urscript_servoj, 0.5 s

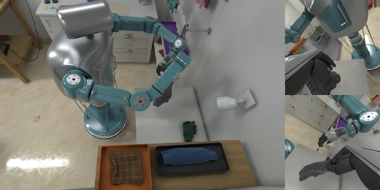R joints 87 4 -56 68 76 -96 -25, 528 11 351, -3 -26 -97, 12 96 -26, 0, tips 16 43 124, 20 52 126, 4 42 123. L joints 84 32 -74 79 115 -90 -81, 472 126 271, -1 -3 -100, 60 80 -3, 31, tips 15 -24 124, 21 -70 126, 4 -69 125. Torso joints 299. Base. Camera 389 -573 1079, -2 51 -86, 98 16 8
servoj([1.5223, 0.0653, -0.9843, 1.1793, 1.3222, -1.6669, -0.4400]) # right
rq_move(255) # right
set_thumb([0.016, 0.043, 0.124]) # right
set_index([0.020, 0.052, 0.126]) # right
set_middle([0.004, 0.042, 0.123]) # right
servoj([1.4613, 0.5651, -1.2928, 1.3741, 2.0124, -1.5697, -1.4175]) # left
rq_move(174) # left
set_thumb([0.015, -0.024, 0.124]) # left
set_index([0.021, -0.070, 0.126]) # left
set_middle([0.004, -0.069, 0.125]) # left
set_torso([0.299])
set_base([0.000, 0.000, 0.0000])

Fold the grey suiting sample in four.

set_thumb([0.017, 0.058, 0.117]) # right
set_index([0.020, 0.037, 0.120]) # right
set_middle([0.005, 0.041, 0.122]) # right
servoj([1.4636, 0.5610, -1.2916, 1.3730, 2.0127, -1.5706, -1.4133]) # left
set_thumb([0.015, -0.023, 0.124]) # left
set_middle([0.004, -0.070, 0.125]) # left
set_base([0.000, 0.000, -0.0003])
